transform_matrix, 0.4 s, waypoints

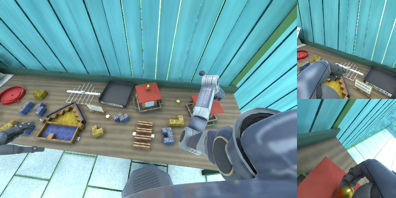R 412 -552 1018, 1 0 -100, -4 -100 0, 16, tips 15 31 124, 24 61 126, 6 63 126, -10 42 56, -22 41 51. L 368 343 1207, 35 -59 -73, -92 -37 -14, 96, tips 15 12 123, 21 -106 124, 4 -106 125, -13 -107 122, -28 -104 102. Base. Head -18 54. Camera 102 -22 1651, 55 -18 -81, -30 -95 0
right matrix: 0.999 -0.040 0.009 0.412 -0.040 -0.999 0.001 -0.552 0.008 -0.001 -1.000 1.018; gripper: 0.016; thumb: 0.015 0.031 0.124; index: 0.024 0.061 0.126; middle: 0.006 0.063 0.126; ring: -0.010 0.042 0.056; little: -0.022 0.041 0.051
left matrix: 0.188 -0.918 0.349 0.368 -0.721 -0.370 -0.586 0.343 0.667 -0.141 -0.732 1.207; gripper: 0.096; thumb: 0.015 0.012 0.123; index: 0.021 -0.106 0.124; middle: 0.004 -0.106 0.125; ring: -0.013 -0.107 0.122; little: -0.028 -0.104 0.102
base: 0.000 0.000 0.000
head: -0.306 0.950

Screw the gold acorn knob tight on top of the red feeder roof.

right matrix: 0.589 -0.808 0.002 0.412 -0.808 -0.589 -0.001 -0.551 0.002 -0.001 -1.000 1.018; gripper: 0.002; thumb: 0.016 0.044 0.121; index: 0.022 0.054 0.123; middle: 0.006 0.055 0.123; ring: -0.010 0.043 0.056
left matrix: 0.187 -0.918 0.349 0.368 -0.721 -0.370 -0.586 0.343 0.667 -0.142 -0.731 1.207
base: 0.000 -0.001 0.000
head: -0.305 0.950
